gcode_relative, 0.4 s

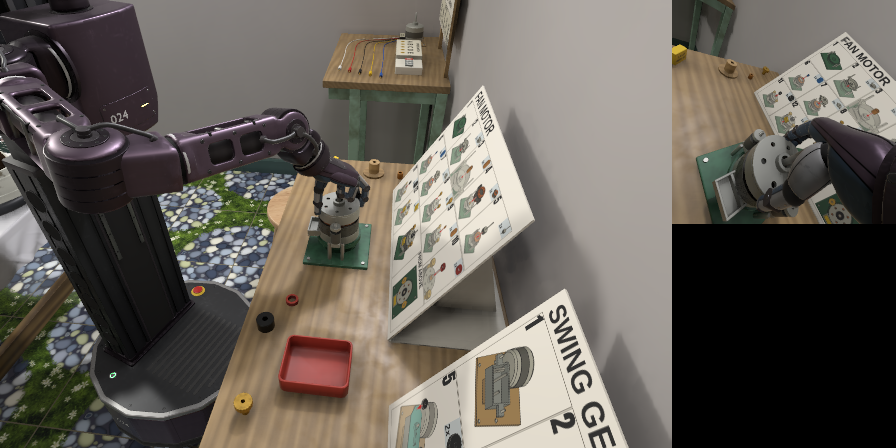R 539 60 102, 0 0 -100, 65 76 0, 70, tips 12 0 105, 20 83 106, 5 82 106, -8 36 47, -18 35 43. Base. Camera 825 -517 578, -35 69 -63, 89 45 0

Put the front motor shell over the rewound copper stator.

G91 G1 X0.2 Y-0.6 Z-4.4 A0.0 B0.0 C0.0 S75.2
M100 (thumb) -2.3 -41.4 3.9
M100 (index) 1.5 22.8 -2.4
M100 (middle) -0.5 22.0 1.3
